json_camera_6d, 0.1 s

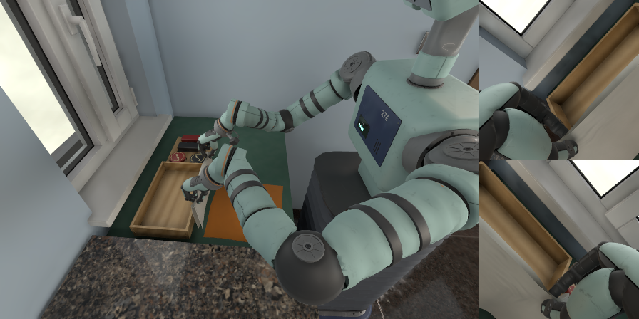R -113 -13 811, -5 74 67, -100 -10 3, 0, tips 13 32 103, 14 45 103, 5 38 53. L -127 120 662, -6 74 67, 99 10 -2, 0, tips 13 -32 103, 14 -46 104, 6 -38 53. Base. Camera 663, 0 -75 -66
{"right": {"position": [-0.113, -0.013, 0.811], "rotation": [-0.084, 0.665, -0.742, -0.995, -0.095, 0.028], "gripper": 0.000, "thumb": [0.013, 0.032, 0.103], "index": [0.014, 0.045, 0.103], "middle": [0.005, 0.038, 0.053]}, "left": {"position": [-0.127, 0.120, 0.662], "rotation": [0.079, -0.661, 0.746, 0.995, 0.098, -0.018], "gripper": 0.000, "thumb": [0.013, -0.032, 0.103], "index": [0.014, -0.046, 0.104], "middle": [0.006, -0.038, 0.053]}, "base": [0.000, 0.000, 0.000]}

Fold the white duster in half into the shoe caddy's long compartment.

{"right": {"position": [-0.146, -0.009, 0.817], "rotation": [-0.084, 0.661, -0.746, -0.993, -0.117, 0.008], "gripper": 0.000, "thumb": [0.014, 0.041, 0.100], "index": [0.015, 0.039, 0.101], "middle": [0.005, 0.038, 0.053]}, "left": {"position": [-0.160, 0.125, 0.667], "rotation": [0.075, -0.662, 0.746, 0.994, 0.112, -0.001], "gripper": 0.000, "thumb": [0.014, -0.041, 0.100], "index": [0.015, -0.038, 0.101], "middle": [0.005, -0.038, 0.053]}, "base": [0.000, 0.000, 0.000]}
